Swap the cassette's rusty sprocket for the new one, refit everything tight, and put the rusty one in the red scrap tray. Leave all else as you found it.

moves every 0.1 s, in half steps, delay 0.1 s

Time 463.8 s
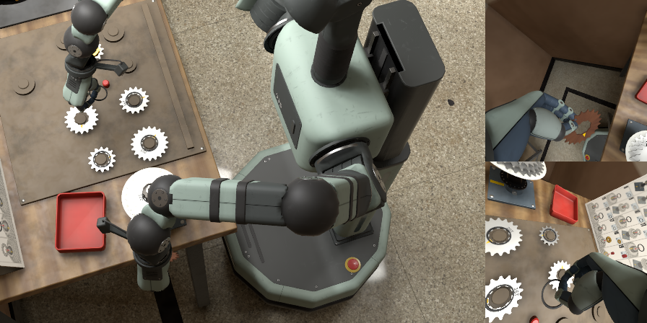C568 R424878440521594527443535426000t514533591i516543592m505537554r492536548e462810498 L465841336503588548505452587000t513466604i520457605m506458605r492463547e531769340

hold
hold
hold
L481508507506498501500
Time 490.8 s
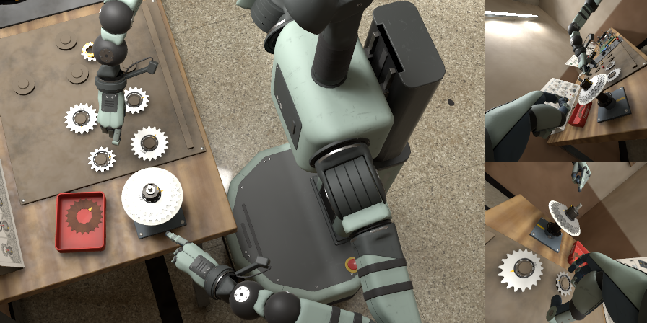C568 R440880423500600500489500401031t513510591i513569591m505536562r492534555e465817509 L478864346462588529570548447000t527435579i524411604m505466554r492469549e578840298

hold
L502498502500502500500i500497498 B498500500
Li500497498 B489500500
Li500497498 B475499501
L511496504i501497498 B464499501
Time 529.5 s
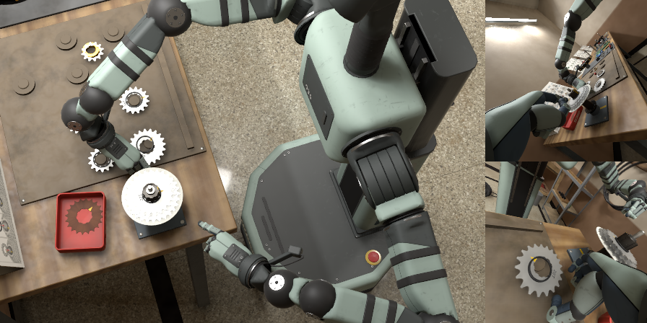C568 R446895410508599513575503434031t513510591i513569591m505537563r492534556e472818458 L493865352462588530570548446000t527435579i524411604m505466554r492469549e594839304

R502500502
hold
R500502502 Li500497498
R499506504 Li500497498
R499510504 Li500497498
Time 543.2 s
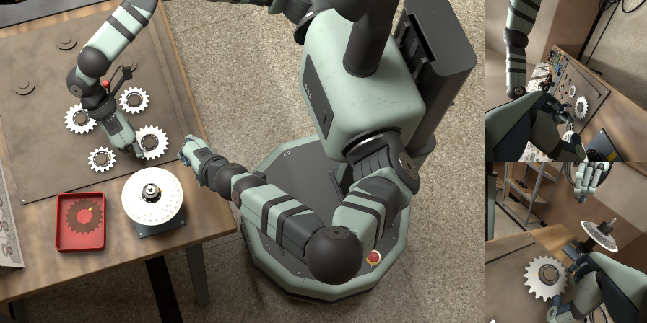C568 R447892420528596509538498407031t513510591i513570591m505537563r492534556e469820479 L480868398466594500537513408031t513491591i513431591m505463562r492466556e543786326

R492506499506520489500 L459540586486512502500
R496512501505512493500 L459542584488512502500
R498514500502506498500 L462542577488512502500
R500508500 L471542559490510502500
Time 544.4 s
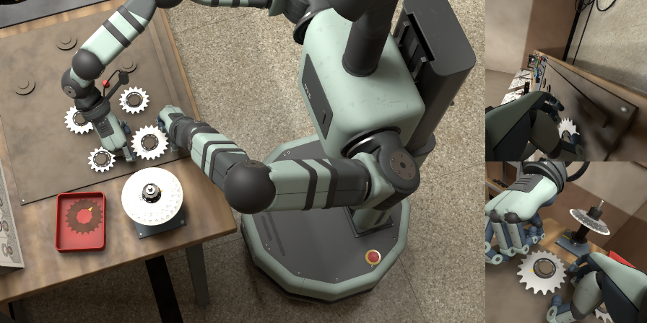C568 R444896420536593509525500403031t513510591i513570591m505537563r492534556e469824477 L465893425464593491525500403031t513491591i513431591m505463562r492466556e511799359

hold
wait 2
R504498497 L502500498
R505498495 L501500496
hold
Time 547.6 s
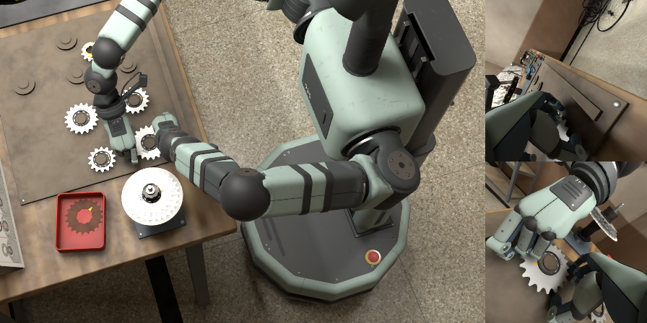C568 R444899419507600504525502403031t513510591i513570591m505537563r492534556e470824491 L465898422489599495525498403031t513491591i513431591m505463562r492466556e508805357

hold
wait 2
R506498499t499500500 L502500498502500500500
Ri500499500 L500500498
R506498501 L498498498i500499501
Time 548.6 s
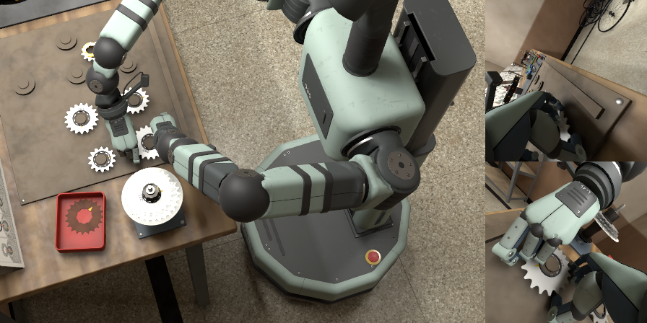C568 R446899419507600504525502403030t512510591i513569591m505537563r492534556e470824491 L464898422489599496525499403031t513491591i513431592m505463562r492466556e508805357

hold
L502500498i500500499
hold
hold
hold
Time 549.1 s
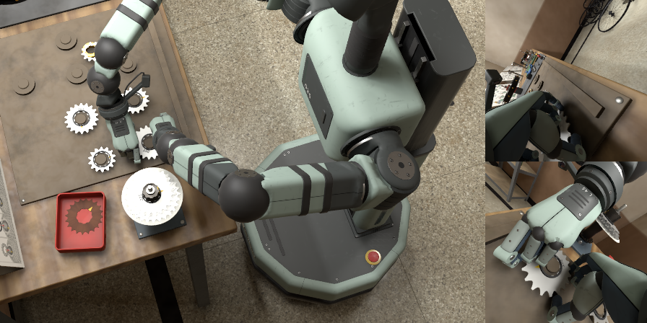C568 R446899419507600505525503403031t512510591i513569591m505537563r492534556e470824492 L464898422489599496525499403031t513491591i513430591m505463562r492466556e508805357

Ri500500501 L502498500
L500498500i499501501
R504500499
R504500499
hold
R504500499t501500500
hold
Ri500500499
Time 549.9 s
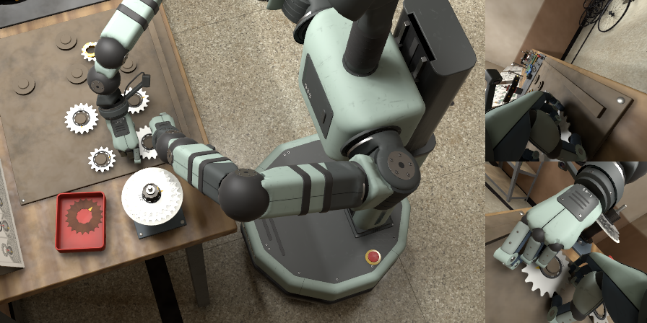C568 R446898419507600505525503403031t513510591i513569592m505537563r492534556e470824492 L464898422489599496525499403031t513491591i513431592m505463562r492466556e508805357

R504500499
hold
R504498497 L500500498
R506498497
hold
L502498500
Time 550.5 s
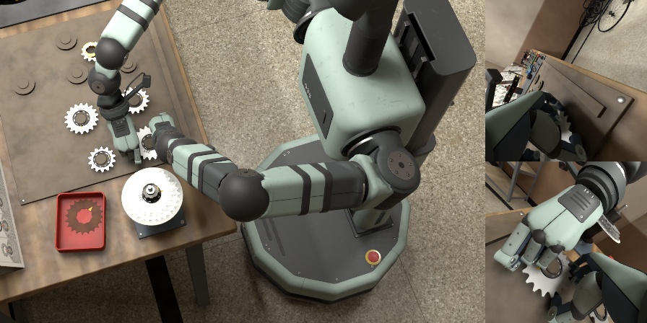C568 R446899419507600505525503403031t513510591i513570591m505537563r492534556e470824492 L464898422489599496525499403031t513491591i513431592m505463562r492466556e508805357

Ri500499501
hold
Lt499500500
R502498500500500498500 L502500500500500502500
R502498500502500489500 L502500500500500510500t499499500
R502500500505500481500 L502498498495500519500
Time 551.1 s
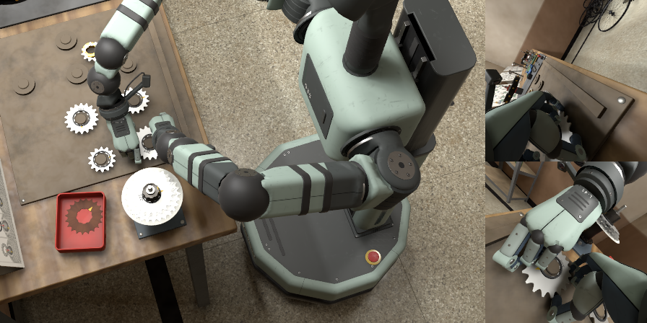C568 R446898419510599505525503403031t513510591i513570592m505537563r492534556e470824490 L463898423486599496525500403031t513491591i513431592m505463562r492466556e508805357

R504500497506500477500 L502498498494500523500i499499500
R504500499506500477500i500498499 L502500500494500525500
R504500499506500477500 L502500500494500523500i500500499
R504498499507500479500 L502498500495500521500t499500500
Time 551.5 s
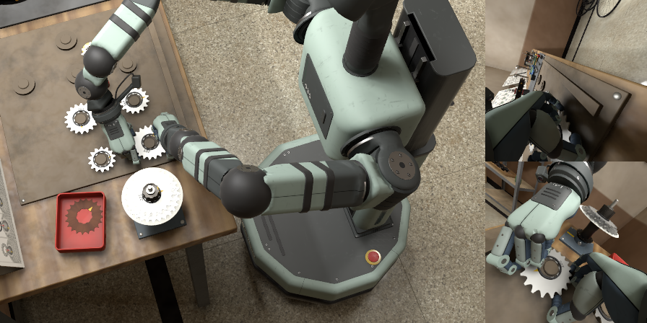C568 R447899419528595510526502403030t513510591i513569591m505537563r492534556e469825482 L463898422468594491525499403031t513490591i513431591m505463562r492466556e509803359

R502498500504500487500 L504498499496500515500
R502498500i500501500
L504498499500500500500
Li500500501
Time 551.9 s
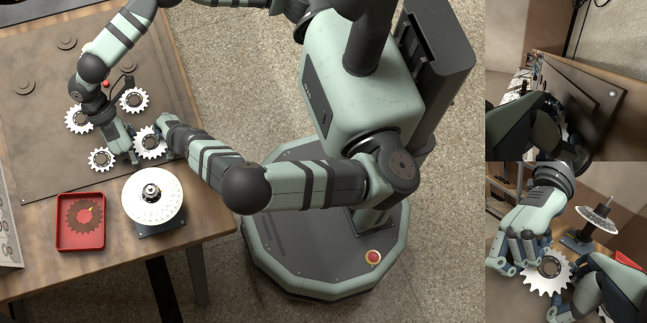C568 R447898419534593511526502403031t513510591i513569591m505537563r492534556e469825478 L463897422462592490525499403031t512490591i513431591m505463562r492466556e509802359

L502500500t501500500
L502500500
R502496500500500498500 L502498500
R504496499499500496500 L502496500502500502500e500510488
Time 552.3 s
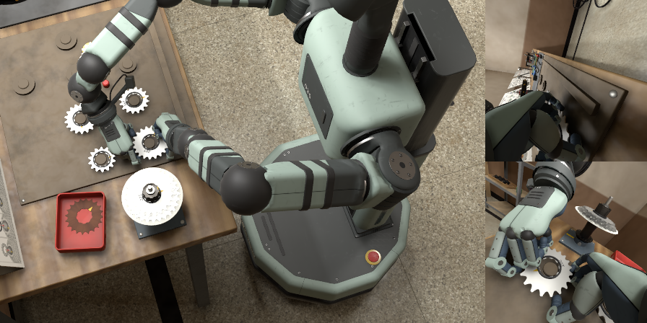C568 R447898419534593511526502403031t513510591i513569591m505537563r492534556e469825478 L463898422463592490525499403031t513490591i513431592m505463562r492466556e509802359

R504496499499502494500 L502496500504502501500e500510486
R504496499497502494500 L504496497e500506490
R504496499497502494500 L502494498502500502500e499506494
R504496501499500494500 L502496500502500502500e499504494
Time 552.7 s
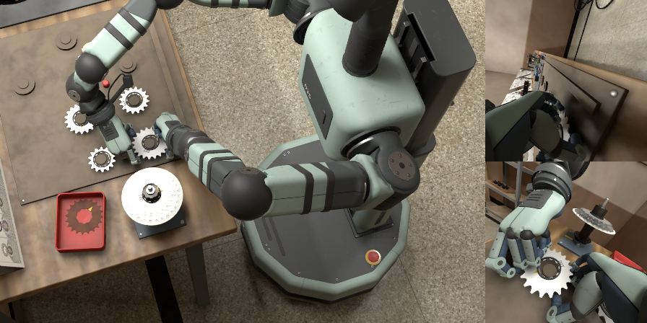C568 R447898419538592509525499403031t513510591i513569591m505537563r492534556e469826478 L463897422462592492524502403031t513490591i513431592m505463562r492466556e509803357

R504496501499500496500
R506498499
R508498501 L502498500i500500499
hold
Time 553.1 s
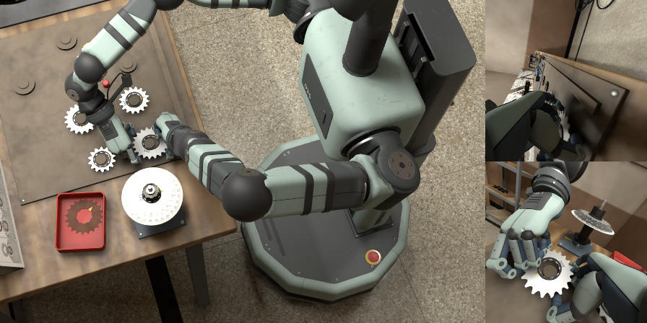C568 R448897419540591509525499403031t513510591i513569591m505537563r492534556e469826478 L462897422461592493524502403031t513490591i513431592m505463562r492466556e509803357

hold
R504498499
L502498498
R504498499
L502498500502500500500
R504498499502500502500i500500501 L502500500
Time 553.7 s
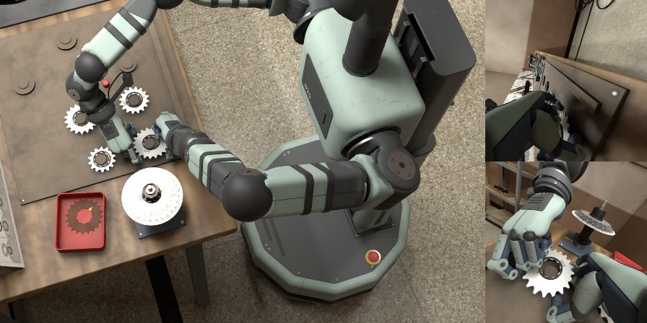C568 R448897419540591509525499403031t513510591i513569591m505537563r492534556e469826478 L462897422461592493524503403031t513490591i513431591m505463562r492466556e509803356

R502500500504498501500 L500500498504502501500
R502500498504498501500 L500500498i499501501
R502500498504498501500i500499500 L502502498504502501500
R502500500504498501500 L502500498506502501500
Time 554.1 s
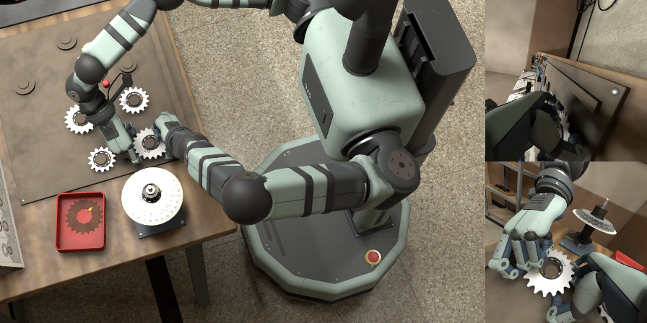C568 R448897419539591512525502403031t513510591i513570592m505537563r492534556e469825476 L462897422461592496523505403031t513490591i513431591m505463562r492466556e509804355

R502500500504498501500 L502500498506502501500
R502500498 L502500500
R500500498i500500499 L504500501500500500500i500500499
L504500501498500500500
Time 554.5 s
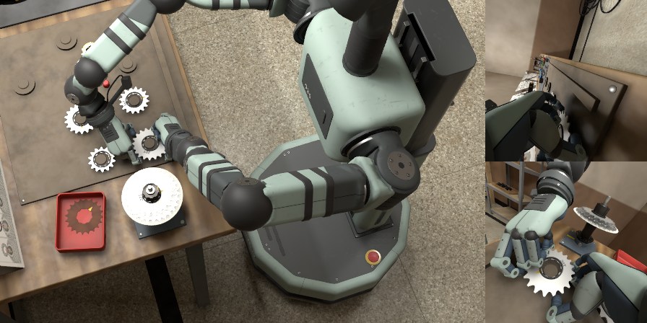C568 R447898419539591514527504404031t513510591i513569592m505537563r492534556e469825474 L462897422461592499522508403030t513490591i513431592m505463562r492466556e509805353

R500498500 L506500501498500500500
R500498498 L506498501498500500500t500501500
R498498498 L506498501498498500500
L504498501498498500500
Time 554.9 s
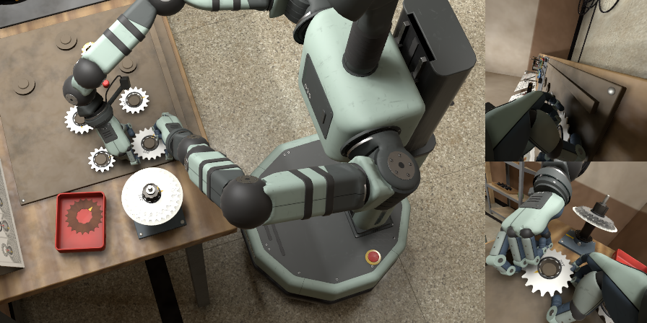C568 R447898419539591514527504404031t513510591i513569591m505537563r492534556e469825473 L463897422461592497522507403031t513490591i513431591m505463562r492466556e509805354

R500498500 L504498501
R500498498498500498500 L504498501496498501500
R498496498 L506496499492498503500t500499500
R498496498499502496500 L506496501491496506500
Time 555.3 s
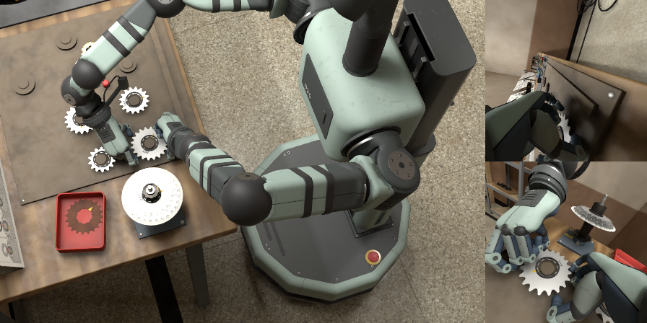C568 R446898419539591513527503404031t513510591i513569591m505537563r492534556e469825471 L463897422460592494523504403031t513491591i513431591m505463562r492466556e509803356

R498496498499502496500 L508498501491496506500
L506498499494498503500
L502498500
L502498500
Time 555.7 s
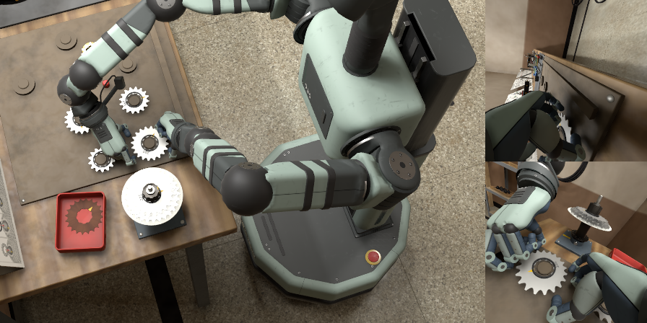C568 R445897419541590513526502403031t513510591i513569591m505537563r492534556e469826470 L464897422458590489525500403030t513490591i513431591m505463562r492466556e509801359

hold
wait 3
L504500501
hold
hold
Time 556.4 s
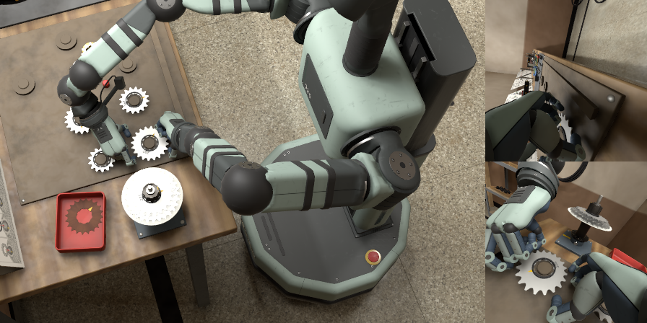C568 R445897418541590513526502403031t513510591i513569591m505537563r492534556e469826470 L464897423458590489525500403030t513490591i513431591m505463562r492466556e509801359

hold
R506498501 L500498498
R508498501 L495498497
R510498500 L493498497
R511498502 L496498499
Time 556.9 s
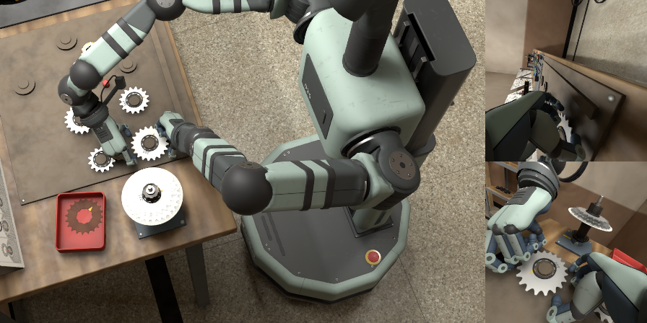C568 R445897419541590513526502403031t513510591i513569591m505537563r492534556e469826471 L463897422458590489525500403030t513490591i513431591m505463562r492466556e509802359

L498498498
R506498501
R508500499 L500500498
Ri500500501 L498500498
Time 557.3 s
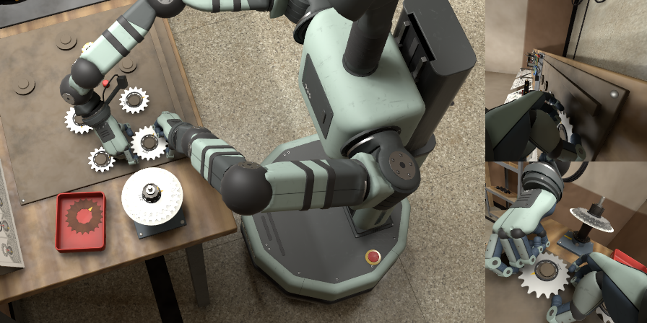C568 R446897419541590513526502403031t513510591i513569591m505537563r492534556e469825472 L462897422458590489525500403031t513490591i513431591m505463562r492466556e509802359

R506498501 Lt499500500
Li500500501
Ri500499500
L500498498t498500500
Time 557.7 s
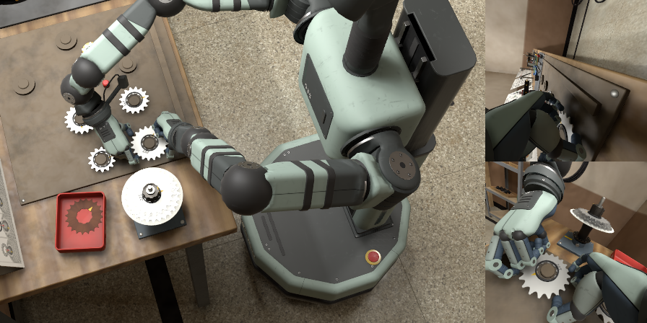C568 R446897419541590513526502403031t512509591i513570592m505537563r492534556e469825473 L462897422458590489525500403031t514490591i513431592m505463562r492466556e509802359

hold
R506500499i500498500
L500498498t498500499i500501499
hold
L499496496t497500499
R506498501
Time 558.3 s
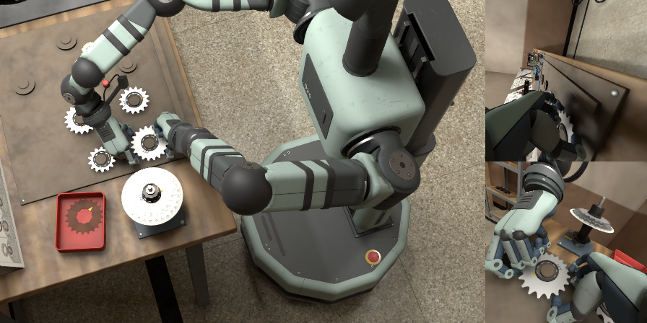C568 R446897419541590513526502403031t513509591i513570592m505537563r492534556e469825473 L462897422458590489525500403031t513491591i513431591m505463562r492466556e509802359

hold
L500496498
Ri501498499
hold
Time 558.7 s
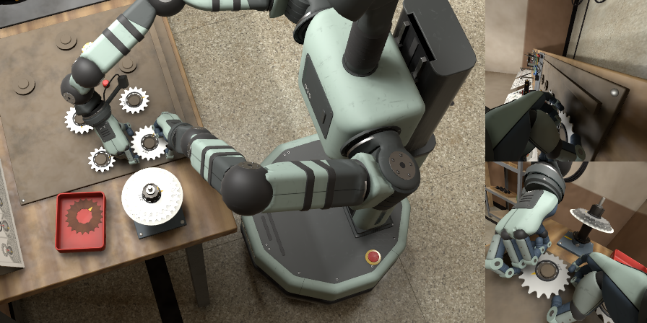C568 R446897419541590513526502403031t513509591i513570592m505537563r492534556e469825473 L462896422458590489525500403031t513491591i513430591m505463562r492466556e509801359

hold
R506498501i500498500 L498496498i499501500
R506494501 L498494498
R506492501500502500500t501501500 L499490496500502500500
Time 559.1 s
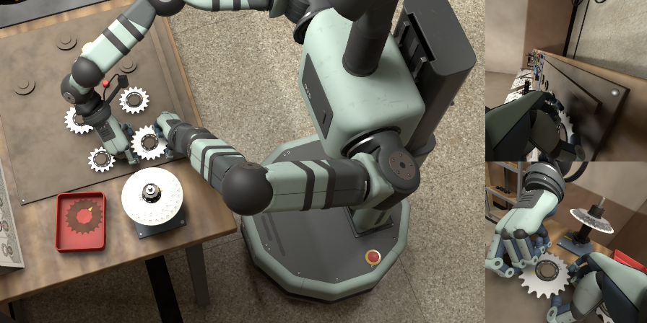C568 R446897419541590513526502403031t513509591i513570591m505537563r492534556e469825473 L462896422458590489525500403031t512491591i513430591m505463562r492466556e509801359

R506488501i500497500 L499486496500504500500
R506482501500504498500 L497482496500504502500i500502500
R506478501500506498500 L497476496500504502500t499500500
R506476501500506500500i501497500e501498508 L499472496500506500500
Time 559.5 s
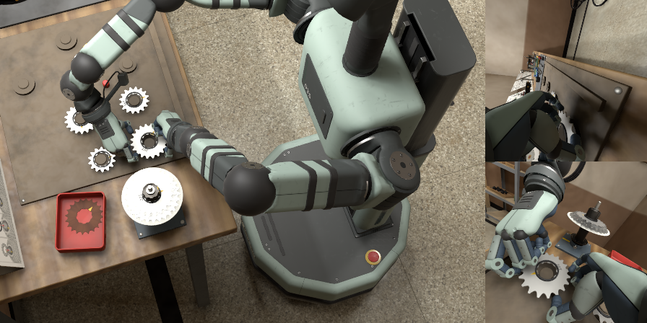C568 R446893419542590511522502402031t513510591i513570591m505537563r492534556e469823476 L462893422458590490522499402031t512491591i513431591m505463562r492466556e511799358

R507474503500506500500 L499472496500506500500
R507474503500506500500 L497474496500506502500i499502500
R506476501502504500500 L498476498500506502500
R506482501500504500500t501501499 L497478496
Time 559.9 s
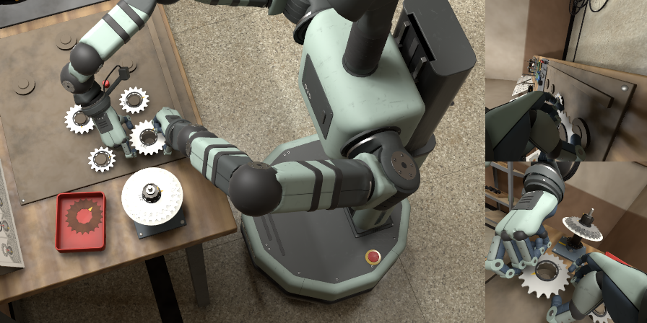C568 R446888420542590510518502402031t513510591i513570592m505537563r492534556e469821479 L462888421457590492517499401031t513491591i513431591m505463562r492466556e513795357

R506486499 L497482496500502500500
R506490501 L497488496500502500500
R506494501i501496499 L497492496t498499499
Rt501500499 Lt498498499
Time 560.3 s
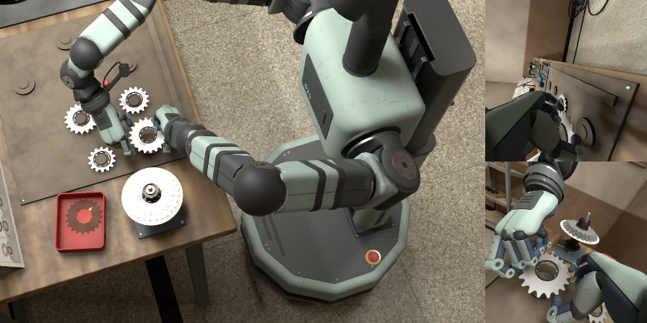C568 R446886420542590509517502401031t513510591i513570591m505537563r492534556e469820480 L463885421458590493515499401031t513491591i513431591m505463562r492466556e514794356

R506498499 L498496498500500502500
L498496498
hold
R508498499500502500500
R508496499 L497494496
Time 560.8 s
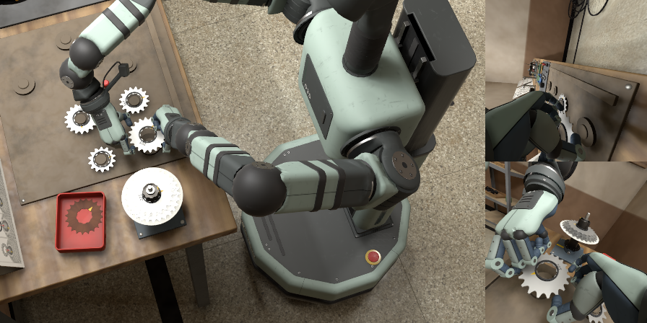C568 R446885420542590508516502401031t512510591i513569591m505537563r492534556e469820480 L463885421457590493515499401031t513490591i513431592m505463562r492466556e514794356

R506494499500502500500 L497490494500502500500
R506488497500504500500 L497486492502504502500
R507484495500506500500 L498482490502506502500
R509478492500508498500 L500476486500508502500t498500500
